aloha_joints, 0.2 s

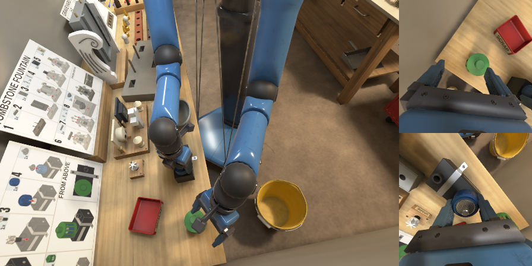R joints -36 32 69 0 -101 28, 521 101 878, 0 0 -100, -13 99 0, 55. L joints 13 20 88 16 -84 146, 639 278 902, 44 -19 -88, -39 -92 0, 94. Torso joints 700. Base. Camera 672 367 1518, -39 -37 -84, -52 84 -13
[0.222, 0.347, 1.540, 0.284, -1.473, 2.548, 1.00, -0.624, 0.558, 1.210, 0.000, -1.768, 0.489, 0.58, 0.700, 0.000, 0.000, 0.000]

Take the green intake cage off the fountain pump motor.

[0.221, 0.346, 1.542, 0.284, -1.474, 2.549, 1.00, -0.623, 0.554, 1.218, 0.000, -1.772, 0.026, 0.48, 0.700, 0.000, 0.000, 0.000]
